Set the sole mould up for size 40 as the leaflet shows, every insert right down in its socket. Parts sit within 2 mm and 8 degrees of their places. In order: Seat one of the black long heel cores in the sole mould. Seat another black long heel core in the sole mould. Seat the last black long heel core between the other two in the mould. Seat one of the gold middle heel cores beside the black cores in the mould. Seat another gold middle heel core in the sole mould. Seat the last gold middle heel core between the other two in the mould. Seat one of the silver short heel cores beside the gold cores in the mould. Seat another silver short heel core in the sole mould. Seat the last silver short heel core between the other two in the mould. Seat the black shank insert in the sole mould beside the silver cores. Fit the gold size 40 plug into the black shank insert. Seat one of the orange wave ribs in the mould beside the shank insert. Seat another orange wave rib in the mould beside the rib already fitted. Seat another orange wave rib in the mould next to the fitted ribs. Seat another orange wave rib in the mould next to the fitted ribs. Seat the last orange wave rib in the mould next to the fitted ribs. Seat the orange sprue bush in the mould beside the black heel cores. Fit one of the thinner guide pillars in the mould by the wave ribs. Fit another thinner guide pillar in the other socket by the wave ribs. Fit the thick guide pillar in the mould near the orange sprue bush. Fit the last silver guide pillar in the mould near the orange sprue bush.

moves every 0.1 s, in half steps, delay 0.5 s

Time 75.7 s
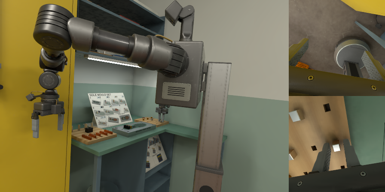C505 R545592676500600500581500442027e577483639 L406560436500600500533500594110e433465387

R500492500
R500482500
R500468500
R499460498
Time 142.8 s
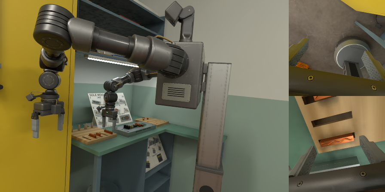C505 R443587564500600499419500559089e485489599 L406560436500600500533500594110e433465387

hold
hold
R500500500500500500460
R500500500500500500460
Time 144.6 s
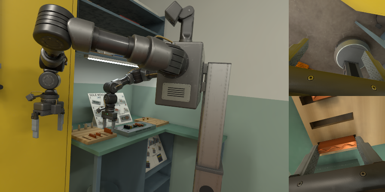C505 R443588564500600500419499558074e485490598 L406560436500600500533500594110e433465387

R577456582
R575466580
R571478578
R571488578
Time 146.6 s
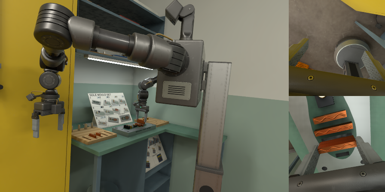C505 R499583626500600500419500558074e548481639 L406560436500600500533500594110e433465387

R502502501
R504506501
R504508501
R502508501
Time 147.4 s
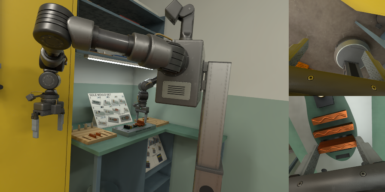C505 R499585626500600500419500558074e548482639 L406560436500600500533500594110e433465387

hold
hold
R501498498
hold
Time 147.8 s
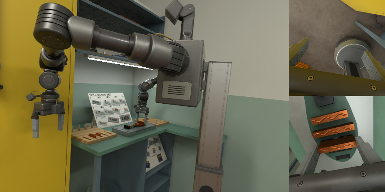C505 R499586626500600501419500558074e548482639 L406560435500600500533500594110e433465387

hold
R500496500
R500492500
R500490500
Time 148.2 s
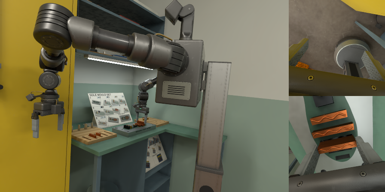C505 R499586626500600500419500558074e548482639 L406560436500600500533500594110e433465387

hold
R501496498
hold
hold
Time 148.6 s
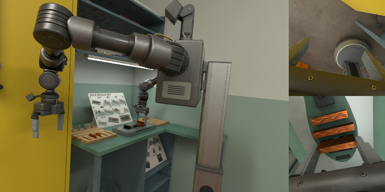C505 R499586626500600500419500558074e548482639 L406560436500600500533500594110e433465387

hold
R498500499
R497502497
R499506498
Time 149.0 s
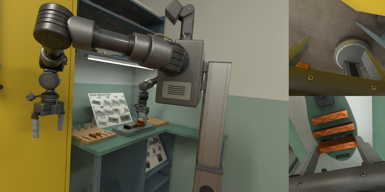C505 R499584626500600500419500558074e548482639 L406560436500600500533500594110e433465387

R501508498
R500510500
R500510500
R500512500
R500510500
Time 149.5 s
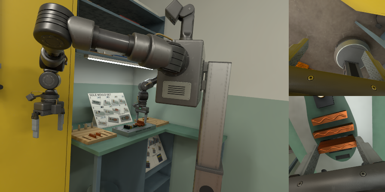C505 R498585625500600500419500558074e548482639 L406560436500600500533500594110e433465387

R500510500
R501508498
R501506498
R501504498
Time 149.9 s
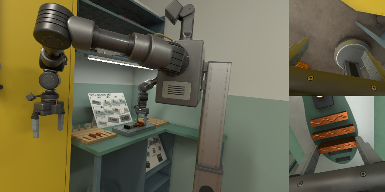C505 R498588626500600500419500558074e547483639 L406560436500600500533500594110e433465387

hold
hold
R500500500500500500510
R500500500500500500507
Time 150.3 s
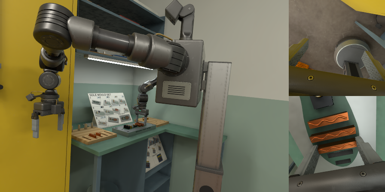C505 R498590625500600500419500558074e546484639 L406560436500600500533500594110e433465387

hold
hold
hold
hold
R500490500
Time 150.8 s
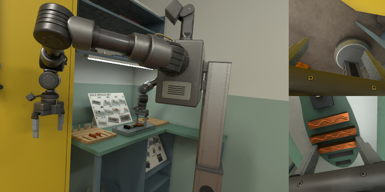C505 R498590625500600500419500558074e546485638 L406560436500600500533500594110e433465387

R499478498
R493464490
R480456476
R460450451
R441452429500500500497
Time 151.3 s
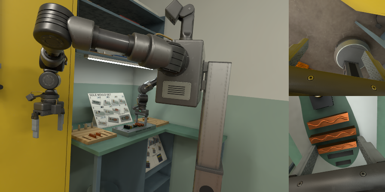C505 R498590625500600500419500558081e546485638 L406560436500600500533500594110e433465387

R430460418
R426472415499500498500e402486470
R428484417
R430494418500500500495
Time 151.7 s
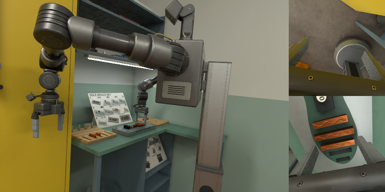C505 R497584623499600500419499559081e546482639 L406560436500600500533500594110e433465387

R430498416
R430500416500500500500
R428500415
R428502415
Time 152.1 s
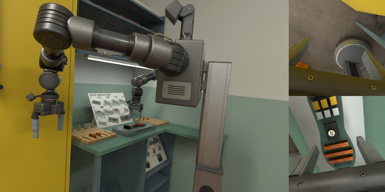C505 R484576608500600500419500559078e531479635 L406560436500600500533500594110e433465387

R428504417
R430506418500500500497
R430512418e426508423
R432520418e430512418
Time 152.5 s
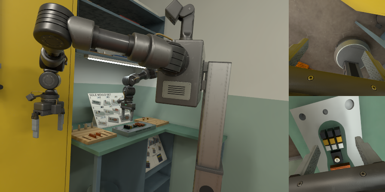C505 R470575592500600500419500559073e513480626 L406560436500600500533500594110e433465388

R432522418
R430524416
R428522415
R428522417
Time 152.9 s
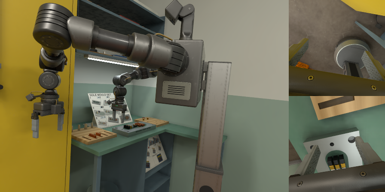C505 R456576575501600500419500559073e496482612 L406560436500600500533500594110e433465387

R430522418
R433522421
R447518437
R468512460
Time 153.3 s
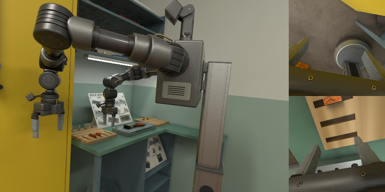C505 R442580559501600500419501559070e482485595 L406560436500600500533500594110e433465387

R484506483499500502500
hold
hold
hold
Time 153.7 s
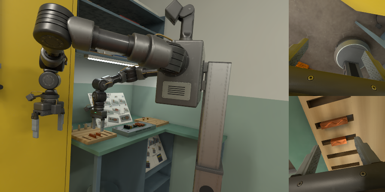C505 R428585542501600500419501559070e473490573 L406560436500600500533500594110e433465387

hold
R501512498
R502524501
R502530501
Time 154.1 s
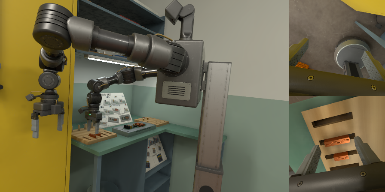C505 R423587537501600500419501559070e471491564 L406560436500600500533500594110e433465387

R501526502
R500516500
hold
hold
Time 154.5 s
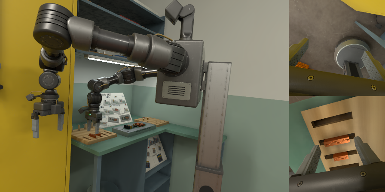C505 R423587537500600500419500559070e471492564 L406560436500600500533500594110e433465387

R500500500500498500460
R500500500500498500460
R500500500500500500460
R502500501499502502460
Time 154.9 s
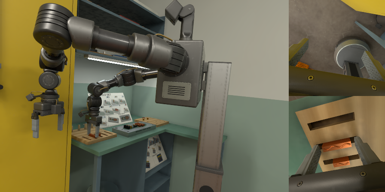C505 R424592537501600500419501559070e472495562 L406560436500600500533500594110e433465387

R502498501500500500490
R502490501500500500490
R500478500500500500490
R499462502
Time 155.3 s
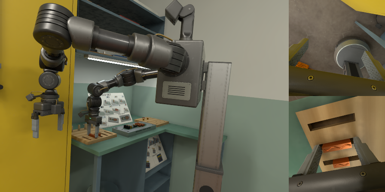C505 R424592537500600500418500558058e472495562 L406560436500600500533500594110e433465387

R501450502
R510444509
R521446522
R539456546
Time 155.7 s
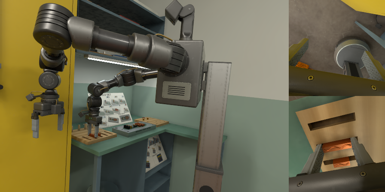C505 R424592537500600500419500558055e472495563 L406560436500600500533500594110e433465387

R555466570e527462595
R566482581e539464603
R570492584e543476597
R572500583e547490592
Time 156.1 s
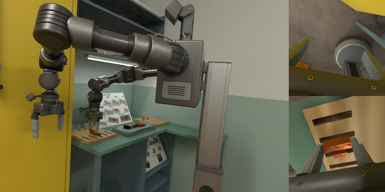C505 R424583538500600500419500558055e471489567 L406560436500600500533500594110e433465387

R569498580
R569500580
R569500580
R568500582
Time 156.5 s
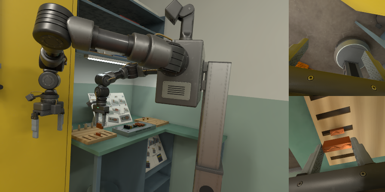C505 R433576549499600500419500558055e477482584 L406560436500600500533500594110e433464387

R568498582
R567498579
R567498577
R567498579
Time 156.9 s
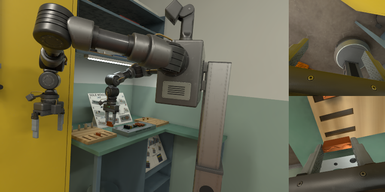C505 R447576566500600500419500558055e487480603 L406560436500600500533500594110e433465387

R566498581
R568500582
R568500582
R569500580
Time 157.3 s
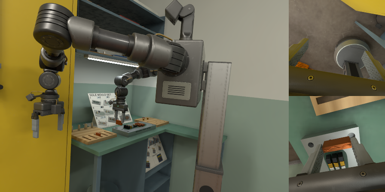C505 R461576582500600500419500558055e501479618 L406560436500600500533500594110e433465387

R567498579
R569498580
R569500580
R569506580
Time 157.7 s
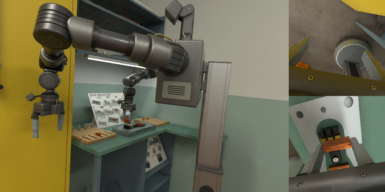C505 R474576598500600500419500558055e518478629 L406560436500600500533500594110e433465387

R564512576
R550524560
R533532538
R516530517
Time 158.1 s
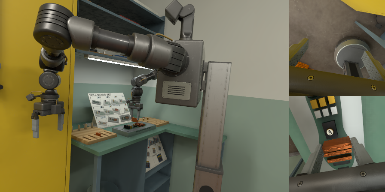C505 R487576614500600500419500558055e536478636 L406560436500600500533500594110e433465387

R503520505
R500510500
hold
hold
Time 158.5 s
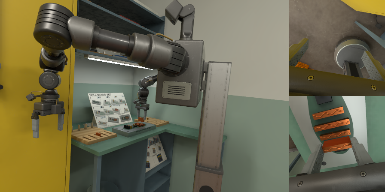C505 R500579629500600499419500558055e551479640 L406560436500600500533500594110e433465387

hold
hold
R500500500500498500500
R500504500
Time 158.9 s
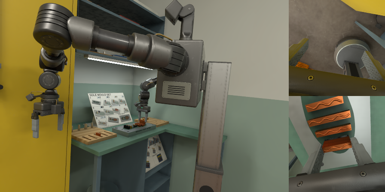C505 R502584631500600500419500558055e552481640 L406560436500600500533500594110e433465387

R501508498
R501510498
R502510501
R502510501
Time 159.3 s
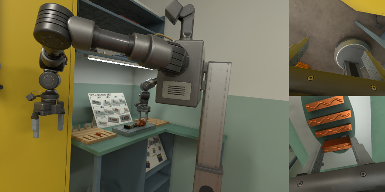C505 R502584631500600500419500558055e552481640 L406560436500600500533500594110e433465387

R500512500
R500512500
R500510500e490498499
R501508498
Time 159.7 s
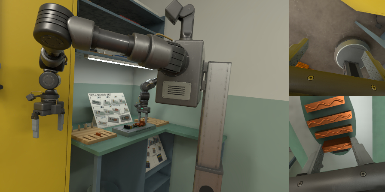C505 R502586631500600500418500558055e551482639 L406560436500600500533500594110e433465387

R500504500
R501504498500500500510
R500502500500500500507
hold
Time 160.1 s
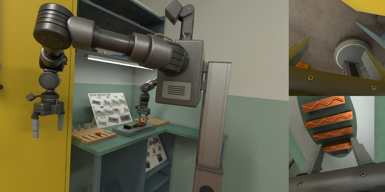C505 R502588631500600500418500558055e551483639 L406560436500600500533500594110e433465387

R500498500
hold
hold
hold
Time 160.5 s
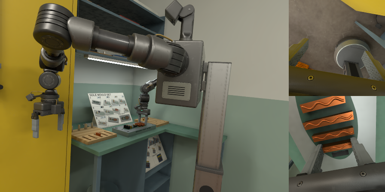C505 R502590631500600500418500558059e549483639 L406560436500600500533500594110e433465387

hold
R500492500
R499482498
R493472490
R482466476
R461468454
R442474434500500500496
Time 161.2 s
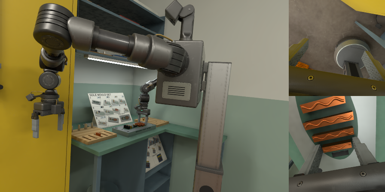C505 R502590631500600500418500558062e549483639 L406560436500600500533500594110e433465387

R433486423
R429494420500500500496
R434500419
R433500421500500500497
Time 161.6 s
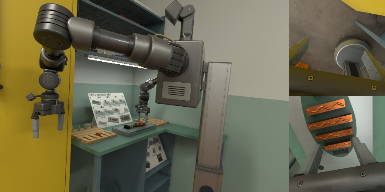C505 R500585629500600500418500558062e549481639 L406560436500600500533500594110e433465387

R433500421
R433500421500500500497e411500456
R432500418e410504450
R431500420e415504447
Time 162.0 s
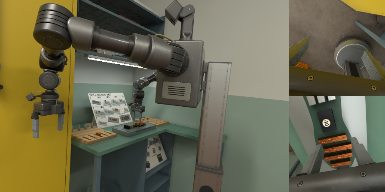C505 R488582615500600500418500558056e535481636 L406560436500600500533500594110e433465387

R433502421
R433502421
R433506421
R433508421
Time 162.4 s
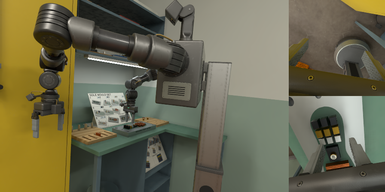C505 R473582597500600500418500558050e513482626 L406560436500600500533500594110e433464388

R433510421
R431510420
R433510421
R433510421
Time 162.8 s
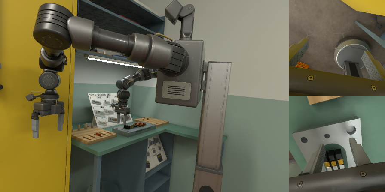C505 R461582583500600500418500558050e501483617 L406560436500600500533500594110e433465387

R433510421
R436508424
R450506442
R467506462
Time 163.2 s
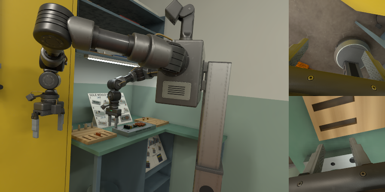C505 R448584567500600500418500558050e488486603 L406560436500600500533500594110e433465387

R486504484
hold
hold
R499498502
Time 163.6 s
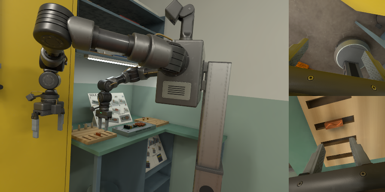C505 R435586552500600500418500558050e477489584 L406560436500600500533500594110e433465387

hold
R500506500
R500518500500502500500
R502526501
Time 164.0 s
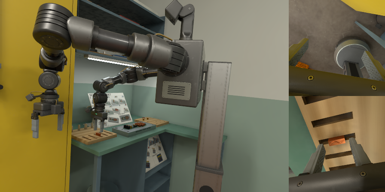C505 R430587546500600500418500558050e475490577 L406560436500600500533500594110e433465387

R500526500
R500520500
R500512500
hold
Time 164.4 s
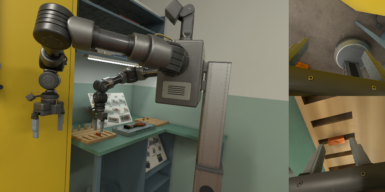C505 R430587546500600500418500558050e475490577 L406560436500600500533500594110e433465387

hold
R500498500500500500460
R500498500500500500460
R500498500500500500460
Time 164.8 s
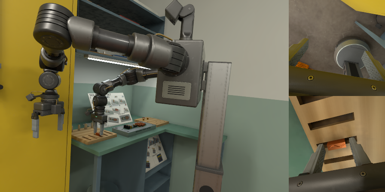C505 R430592546500600500419500559050e475494576 L406560436500600500533500594110e433465387

R500500500500500500490
R500496500500500500490
R500488500500500500490
R500478500
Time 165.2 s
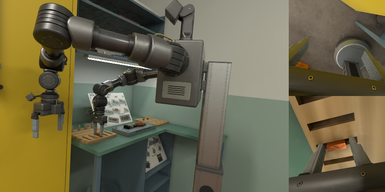C505 R430592546500600500419500559045e475494576 L406560436500600500533500594110e433465387

R502468501
R507462506
R514458516
R531458538
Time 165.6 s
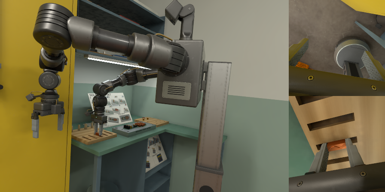C505 R430591546500600500419500559035e475493576 L406560436500600500533500594110e433465387

R551460560
R565460579
R572460585
R573464587e561466594
